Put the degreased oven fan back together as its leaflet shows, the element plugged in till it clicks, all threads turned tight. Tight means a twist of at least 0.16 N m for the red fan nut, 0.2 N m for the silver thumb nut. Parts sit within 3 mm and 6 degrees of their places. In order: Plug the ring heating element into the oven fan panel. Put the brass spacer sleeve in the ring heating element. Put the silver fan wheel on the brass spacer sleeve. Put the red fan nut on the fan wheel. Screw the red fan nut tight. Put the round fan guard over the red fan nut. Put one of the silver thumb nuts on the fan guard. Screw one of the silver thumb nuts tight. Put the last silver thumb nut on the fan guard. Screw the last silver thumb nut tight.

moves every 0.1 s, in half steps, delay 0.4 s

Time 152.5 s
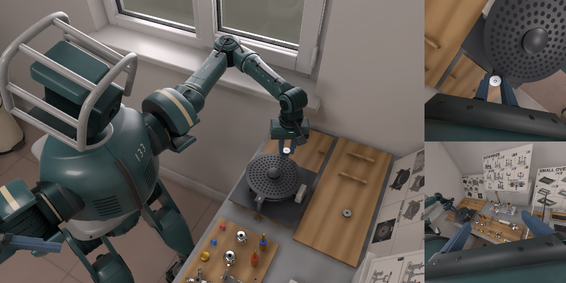C547 R429634303588546508504509401110e331665295 L545720438500600500401500514023e503663500

L498500499502610501500e503506500
L498500499502612501500
L498500499500612500500
L498500499502612501500
L498500499502610501500e503508500
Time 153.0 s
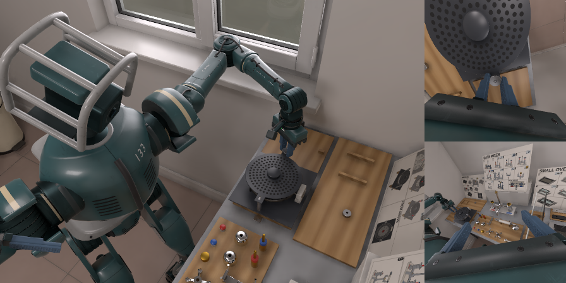C547 R429634303588546508504509400110e331665294 L545720438500600500460500592023e502663500

L498500499500610500500
L498500499500612500500
L498500499500612500500
L498500499500610500500
L498500499500610500500e501504498
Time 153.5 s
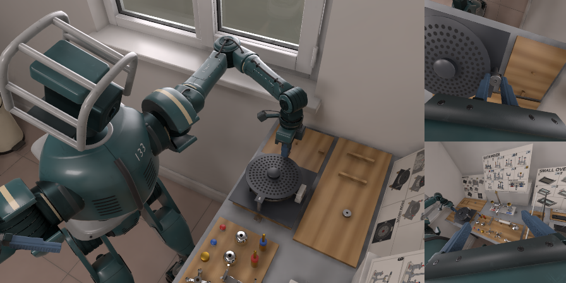C547 R429634303588546508504509400110e331664295 L545720439500600500557500582023e502664500

L498500499500612500500
L498500499500612500500
L498500499500612500500
L498500499500610500500e503508500
L498500499501610498500
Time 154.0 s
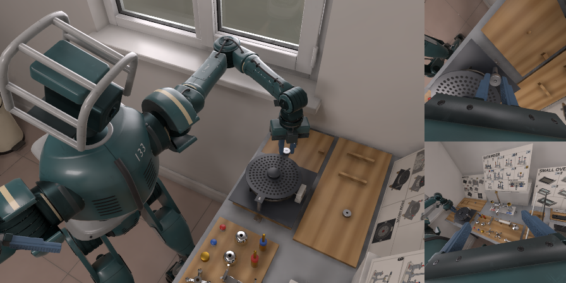C547 R429634303588546508504509401110e331664295 L545720439499600499600501495023e502664500

L498500499500612500500
L498500499500610500500
L498500499500594500500
L498500499500572500500e499508502
L498500499500560500500
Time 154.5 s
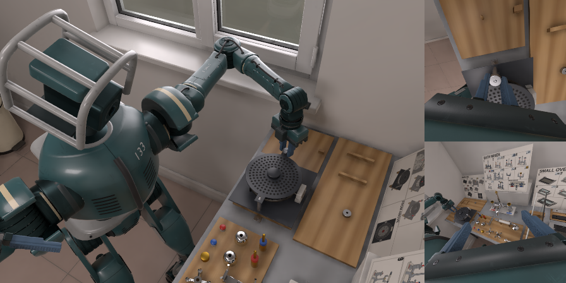C547 R429634303588546508504509400110e330664295 L545720438500600500548500412023e502665500

L498500499500558500500
L498500499500558500500
L498500499500558500500
L498500499500540500500
L498500499500518500500
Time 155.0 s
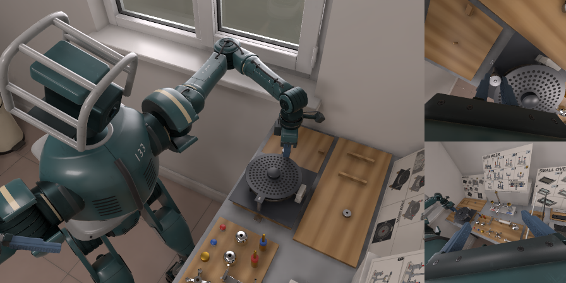C547 R429634303588546508504509401110e331665295 L545720438500600499477499403023e502666500

hold
hold
L500500497500502500517
hold
L500500500
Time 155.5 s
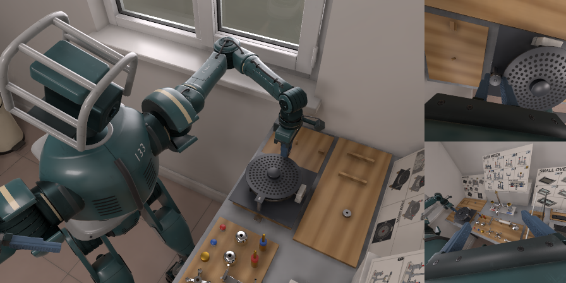C547 R429634303588546508504509400110e331664295 L545720439500600500447500415024e502665500

hold
L502494501
L500480500
L503468497500496500506
L509464489500488500500
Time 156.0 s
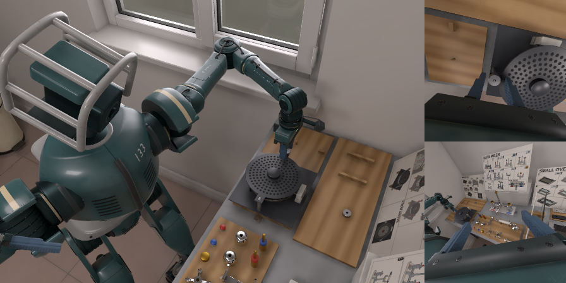C547 R429634303588546508504509400110e331664295 L545720438500600500446500416041e503665500

L519470482500480500500
L526484473500472500500
L530496468500466500500
L530502468500464500500
L530502468500464500500
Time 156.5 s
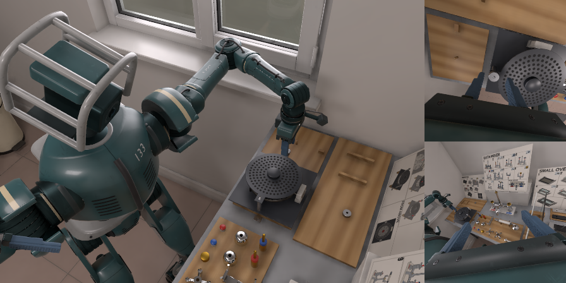C547 R429634303588546508504509400110e331664295 L546714437500600500451500413047e504665499

L532500466500464500500
L532500466500464500500
L532502466500464500500
L532502466500464500500
L532502466500464500500
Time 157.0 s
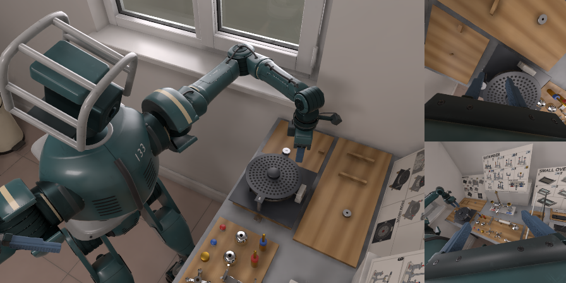C547 R429634303588546508504509400110e331664295 L554713429499600500480500402047e514667492

L532500466500464500500
L532502466500464500500
L532502466500464500500
L532506469501464498500
L530508468500466497500
